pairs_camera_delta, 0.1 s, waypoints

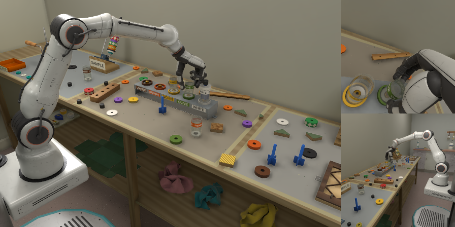R 92 -140 1414, -1 86 50, 89 -22 40, 54, tips 21 29 176, 34 104 178, 9 104 178, -14 56 92, -30 54 82. Base. Camera 1518, 1 -86 -50

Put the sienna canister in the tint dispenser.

position x=+0 y=-20 z=-12 rotation rx=-0.3 ry=-0.4 rz=+0.6 grip=+6 thumb thumb_x=+0 thumb_y=-3 thumb_z=+0 index index_x=+0 index_y=+3 index_z=+0 middle middle_x=+0 middle_y=+3 middle_z=+0 ring ring_x=+0 ring_y=+1 ring_z=+1 little little_x=+0 little_y=+1 little_z=+2 | base forward=+0 left=+0 turn_left=+0.0
